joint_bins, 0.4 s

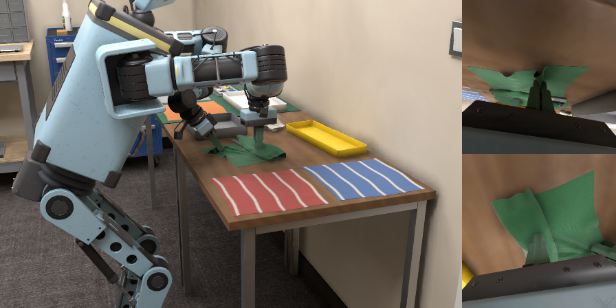R joints 125 15 -112 97 -87 70 -14, 475 -35 811, -1 -1 -100, -100 -7 1, 0. L joints 123 1 -121 131 -133 91 -41, 355 12 802, 58 0 -82, 0 100 0, 2. Torso joints 376. Base. Camera -106 -1612 1381, 28 90 -34, 95 -30 -1

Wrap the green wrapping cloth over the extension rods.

127 128 128 127 128 128 128 1 128 128 128 128 128 128 128 0 128 128 128 128
